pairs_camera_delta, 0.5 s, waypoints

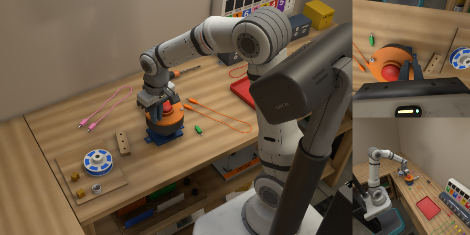R -62 1 1335, -3 70 71, -73 47 -49, 9. Base. Camera 1920, 2 -71 -71

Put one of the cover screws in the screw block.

position x=+2 y=-2 z=-2 rotation rx=+1.9 ry=-46.8 rz=-48.1 grip=-9 | base forward=+0 left=+0 turn_left=+0.0
